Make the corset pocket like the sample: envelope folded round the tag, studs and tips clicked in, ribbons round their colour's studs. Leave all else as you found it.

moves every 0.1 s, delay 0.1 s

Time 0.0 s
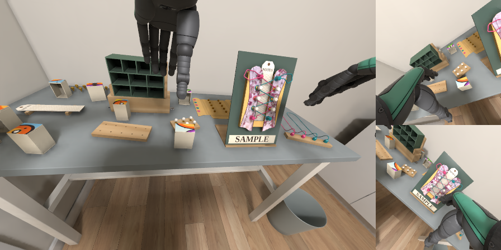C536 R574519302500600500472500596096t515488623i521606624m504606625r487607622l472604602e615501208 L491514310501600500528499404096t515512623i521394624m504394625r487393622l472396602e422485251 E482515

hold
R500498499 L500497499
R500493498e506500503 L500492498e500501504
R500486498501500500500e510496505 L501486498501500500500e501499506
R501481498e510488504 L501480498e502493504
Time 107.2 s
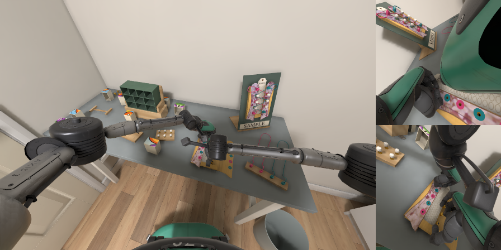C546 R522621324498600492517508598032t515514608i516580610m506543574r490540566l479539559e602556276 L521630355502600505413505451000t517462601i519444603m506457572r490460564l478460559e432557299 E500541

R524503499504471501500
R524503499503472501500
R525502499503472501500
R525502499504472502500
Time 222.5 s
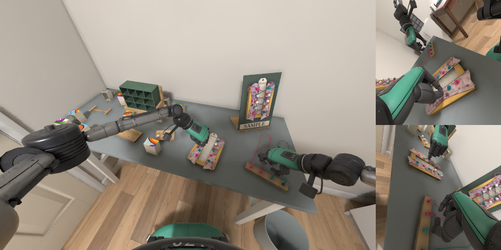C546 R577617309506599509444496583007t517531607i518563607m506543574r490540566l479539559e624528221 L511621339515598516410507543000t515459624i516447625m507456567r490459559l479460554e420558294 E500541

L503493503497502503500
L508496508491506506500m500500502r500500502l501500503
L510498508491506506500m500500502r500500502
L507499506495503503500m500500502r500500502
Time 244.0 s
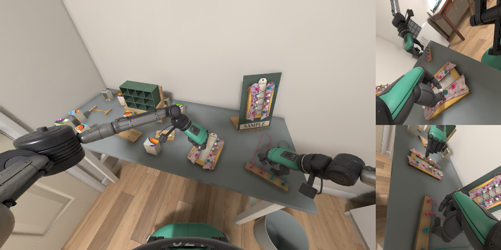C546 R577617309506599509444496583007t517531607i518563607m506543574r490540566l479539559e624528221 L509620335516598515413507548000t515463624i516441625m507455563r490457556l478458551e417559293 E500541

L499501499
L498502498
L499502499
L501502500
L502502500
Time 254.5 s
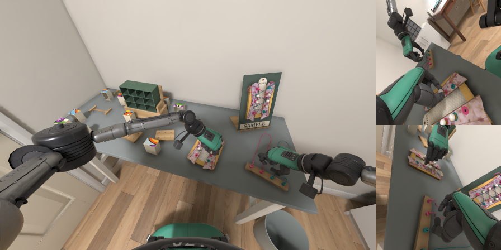C546 R577617309506599509444496583007t517531607i518563607m506543574r490540566l479539559e624528221 L522620327516598515413507548001t515464624i516442625m507455562r490457556l478458550e424559295 E500541

L499500499
L498502498
L500503499
L502502500
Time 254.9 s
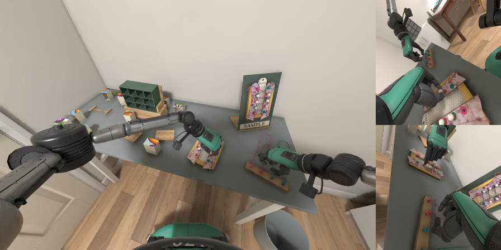C546 R577617309506599509444496583007t517531607i518563607m506543574r490540566l479539559e624528221 L522621327516598515413507548001t515464624i516442625m507455562r490457556l478458550e423559295 E500541

L502501500
L501501501
L500501501
L499501500
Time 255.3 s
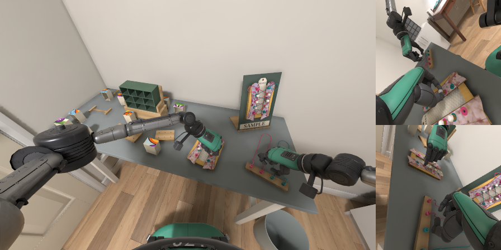C546 R577617309506599509444496583007t517531607i518563607m506543574r490540566l479539559e624528221 L523621327516598515413507548001t515464624i516442625m507455562r490457556l478458550e424560295 E500541

hold
hold
L500501500
L500502500
L500502500
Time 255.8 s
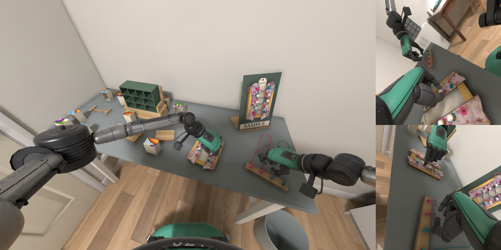C546 R577617309506599509444496583007t517531607i518563607m506543574r490540566l479539559e624528221 L522622327516598515413507548001t515464624i516442625m507455562r490457556l478458550e424560295 E500541

L500502499
hold
hold
hold
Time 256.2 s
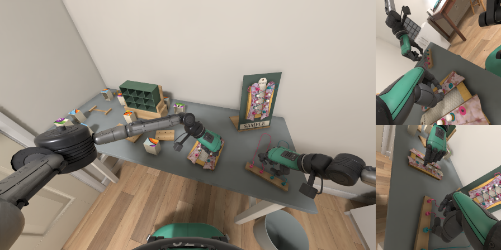C546 R577617309506599509444496583007t517531607i518563607m506543574r490540566l479539559e624528221 L523622327516598515413507548001t515464624i516442625m507455562r490457556l478458550e424560295 E500541

Lt501495499i500505499
Lt501500500i500501500
Lt500501500i500499500
Lt500502500i500499500
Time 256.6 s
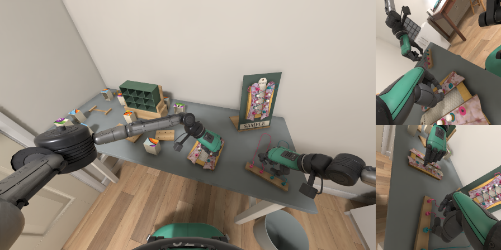C546 R577617309506599509444496583007t517531607i518563607m506543574r490540566l479539559e624528221 L523622327516598515413507548002t515465624i516441626m507455562r490457556l478458550e424560295 E500541

Lt500502500i500498500
Lt500502500i500498500
Lt500502500m500500501
Lt500502500i499498500m500500502r500503503l500501501
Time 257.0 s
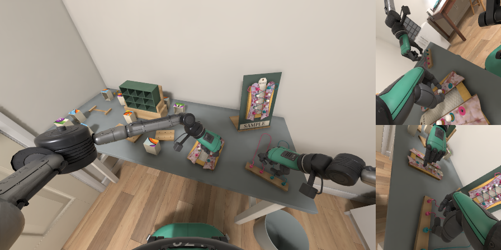C546 R577617309506599509444496583007t517531607i518563607m506543574r490540566l479539559e624528221 L522623327516598515413507548006t515468624i516439625m507455563r490457556l478458550e424560295 E500541

Lm500501507r500502506l501502505
Lm500502508r500501505l501503505
Lm500501504r500500503l500501505
L500500500m500500502r500500502l500501504
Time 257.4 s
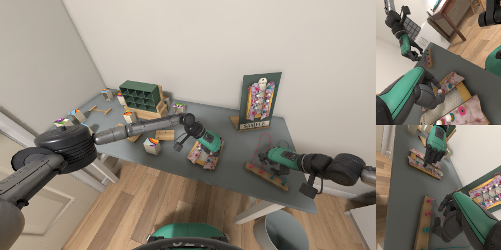C546 R577617309506599509444496583007t517531607i518563607m506543574r490540566l479539559e624528221 L522623327516598515413507548007t515469624i515437625m507457570r490460562l479461556e424560295 E500541

L500498500m500500502r500500502l500500504
L499494500r500500502l500500502
L500490501497500502500m500500502r500500502
L501489502492501506500m499500502r500500502
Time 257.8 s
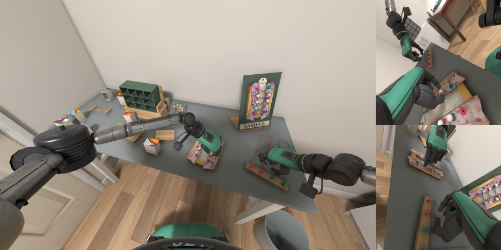C546 R577617309506599509444496583007t517531607i518563607m506543574r490540566l479539559e624528221 L522621327515598513413507548007t515469624i515437625m507457572r490460564l478461559e425559295 E500541

L502491501491501507500m499500502r500500502
hold
Lm500500501
L500500500500500500500
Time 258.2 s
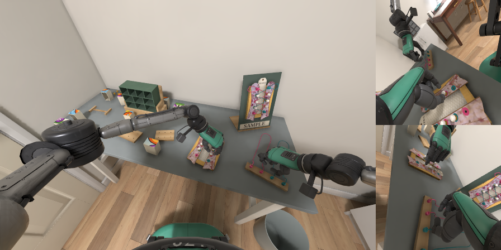C546 R577617309506599509444496583007t517531607i518563607m506543574r490540566l479539559e623528221 L523618327509599505413505549007t515469624i515437625m506457574r490460566l478461559e429557297 E500541

hold
L500499500
Lt500495500i500505500
L500500501
L500501501t501495500i501506500
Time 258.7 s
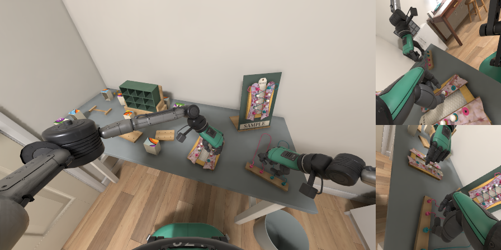C546 R577617309506599509444496583007t517531607i518563607m506543574r490540566l479539559e624528221 L523618327509599505413505549004t515467624i515440626m506457574r490460566l478461559e429557297 E500541

L500501500t501495500i501506500
L500502499t500496500i501506500
L500503500t500496500i501505500
L500504500t499496500
